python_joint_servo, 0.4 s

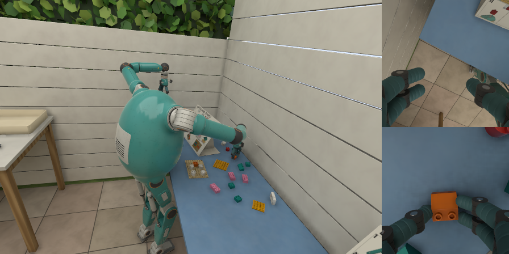R joints 68 36 -64 58 73 -78 22, 565 -206 22, 1 1 -100, 98 19 1, 27, tips 0 -23 146, 12 21 147, -12 21 147. L joints 81 110 -66 109 -70 92 -70, 338 468 333, 0 0 -100, 0 -100 0, 50, tips 0 34 146, 12 -33 147, -12 -33 147. Torso joints 486. Base. Camera -548 -931 827, 60 68 -42, 77 -63 9
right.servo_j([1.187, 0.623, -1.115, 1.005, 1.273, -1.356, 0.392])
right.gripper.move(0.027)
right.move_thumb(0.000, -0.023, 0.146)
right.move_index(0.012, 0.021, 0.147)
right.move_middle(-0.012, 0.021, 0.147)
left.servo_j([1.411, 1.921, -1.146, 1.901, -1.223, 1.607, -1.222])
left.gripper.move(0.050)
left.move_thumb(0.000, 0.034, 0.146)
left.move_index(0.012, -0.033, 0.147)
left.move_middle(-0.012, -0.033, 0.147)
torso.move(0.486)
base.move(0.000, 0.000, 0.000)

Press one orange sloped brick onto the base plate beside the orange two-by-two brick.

right.servo_j([1.218, 0.683, -1.088, 1.130, 1.290, -1.437, 0.449])
right.gripper.move(0.011)
right.move_thumb(0.000, -0.006, 0.139)
right.move_index(0.012, 0.006, 0.142)
right.move_middle(-0.012, 0.007, 0.143)
left.gripper.move(0.051)
